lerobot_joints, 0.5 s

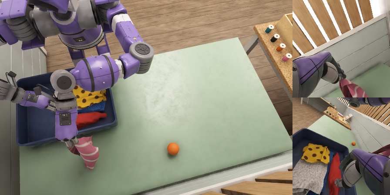R joints 130 80 -102 132 105 -54 -23, 374 -183 178, 0 1 -100, 34 94 1, 31, tips 15 24 124, 21 70 125, 4 70 125, -13 70 121. L joints 124 17 -74 94 50 -82 74, 603 -63 343, 25 -19 -95, -96 5 -27, 0, tips 12 -47 123, 21 -44 124, 3 -51 126, -13 -47 122. Torso joints 405. Base. Camera 779 174 1040, -36 10 -93, 25 97 1
{"right_j1.pos": 129.9, "right_j2.pos": 80.2, "right_j3.pos": -101.6, "right_j4.pos": 132.2, "right_j5.pos": 105.2, "right_j6.pos": -53.5, "right_j7.pos": -23.0, "right_grip.pos": 32, "right_thumb_x.pos": 15.1, "right_thumb_y.pos": 23.7, "right_thumb_z.pos": 124.4, "right_index_x.pos": 20.9, "right_index_y.pos": 69.7, "right_index_z.pos": 125.0, "right_middle_x.pos": 4.2, "right_middle_y.pos": 69.7, "right_middle_z.pos": 125.2, "right_ring_x.pos": -12.8, "right_ring_y.pos": 69.8, "right_ring_z.pos": 121.3, "left_j1.pos": 124.4, "left_j2.pos": 17.0, "left_j3.pos": -73.8, "left_j4.pos": 94.2, "left_j5.pos": 49.7, "left_j6.pos": -82.5, "left_j7.pos": 73.8, "left_grip.pos": 0, "left_thumb_x.pos": 11.6, "left_thumb_y.pos": -47.0, "left_thumb_z.pos": 122.8, "left_index_x.pos": 20.9, "left_index_y.pos": -44.5, "left_index_z.pos": 123.6, "left_middle_x.pos": 3.4, "left_middle_y.pos": -50.7, "left_middle_z.pos": 126.0, "left_ring_x.pos": -12.9, "left_ring_y.pos": -46.7, "left_ring_z.pos": 122.0, "t1.pos": 405.4, "forward.pos": 0.0, "left.pos": 0.0, "turn_left.pos": 0.0}

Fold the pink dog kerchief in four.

{"right_j1.pos": 129.9, "right_j2.pos": 80.2, "right_j3.pos": -101.6, "right_j4.pos": 132.2, "right_j5.pos": 105.1, "right_j6.pos": -53.6, "right_j7.pos": -22.9, "right_grip.pos": 32, "right_thumb_x.pos": 15.1, "right_thumb_y.pos": 23.8, "right_thumb_z.pos": 124.4, "right_index_x.pos": 21.0, "right_index_y.pos": 70.2, "right_index_z.pos": 125.2, "right_middle_x.pos": 3.9, "right_middle_y.pos": 70.2, "right_middle_z.pos": 125.5, "right_ring_x.pos": -13.0, "right_ring_y.pos": 69.7, "right_ring_z.pos": 121.3, "left_j1.pos": 125.1, "left_j2.pos": 23.1, "left_j3.pos": -72.0, "left_j4.pos": 101.8, "left_j5.pos": 46.5, "left_j6.pos": -83.5, "left_j7.pos": 75.9, "left_grip.pos": 0, "left_thumb_x.pos": 18.3, "left_thumb_y.pos": -71.5, "left_thumb_z.pos": 110.4, "left_index_x.pos": 18.8, "left_index_y.pos": -30.7, "left_index_z.pos": 117.0, "left_middle_x.pos": 4.7, "left_middle_y.pos": -40.7, "left_middle_z.pos": 120.5, "left_ring_x.pos": -12.9, "left_ring_y.pos": -46.7, "left_ring_z.pos": 122.1, "t1.pos": 405.4, "forward.pos": -0.1, "left.pos": 0.1, "turn_left.pos": 0.0}
